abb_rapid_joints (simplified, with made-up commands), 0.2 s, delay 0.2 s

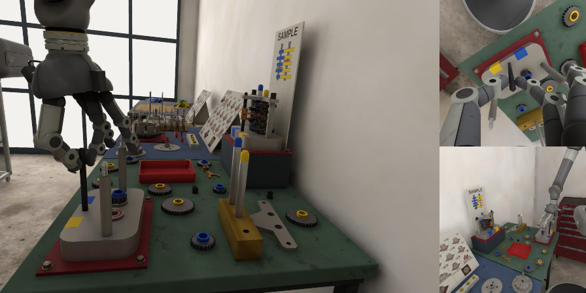R joints 69 24 25 143 -24 18 -79, 304 -209 148, 6 6 -100, 68 73 9, 10, tips 0 -19 175, 30 97 176, 0 14 178, -30 97 176. Torso joints 886. Base. Camera 356 -711 300, 37 89 -25, 93 -37 8
MoveAbsJ [68.8,24.5,24.9,143.1,-23.7,17.7,-78.6], v10, fine, tool0;
g_MoveTo 9.7;
Set_thumb [0.0,-19.4,175.0];
Set_index [30.3,97.2,175.7];
Set_middle [0.0,13.6,177.6];
Set_ring [-30.3,97.1,175.8];
Set_torso [885.6];
Set_base [0.0,0.0,0.0];

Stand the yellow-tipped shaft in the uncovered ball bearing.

MoveAbsJ [74.9,20.7,32.5,141.8,-22.7,24.5,-81.6], v200, fine, tool0;
g_MoveTo 23.1;
Set_thumb [0.0,-25.4,175.0];
Set_index [30.3,114.2,165.2];
Set_middle [0.0,21.6,177.6];
Set_ring [-30.3,114.1,165.3];
